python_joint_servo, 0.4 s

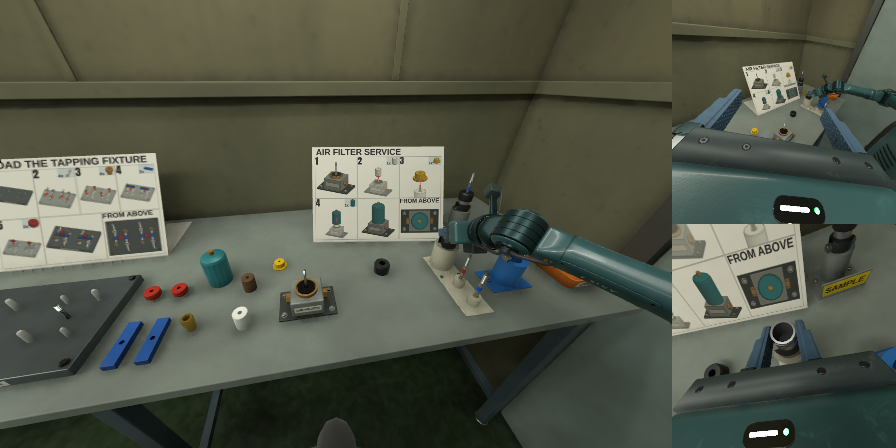R joints 63 62 -64 110 -142 57 53, 594 -296 113, 82 2 -58, 3 -100 0, 31. L joints 13 53 63 141 -65 80 3, 278 279 384, 74 -67 -7, -68 -73 -12, 110. Torso joints 378. Base. Head 0 33. Camera 118 0 446, 84 0 -54, 0 -100 0
right.servo_j([1.102, 1.089, -1.125, 1.919, -2.481, 0.994, 0.927])
right.gripper.move(0.031)
left.servo_j([0.231, 0.927, 1.098, 2.467, -1.140, 1.391, 0.057])
left.gripper.move(0.110)
torso.move(0.378)
base.move(0.000, 0.000, 0.000)
head.move(0.002, 0.575)

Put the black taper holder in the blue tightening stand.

right.servo_j([1.177, 1.089, -1.085, 1.934, -2.387, 1.075, 0.871])
right.gripper.move(0.000)
left.servo_j([0.231, 0.926, 1.100, 2.467, -1.139, 1.392, 0.056])
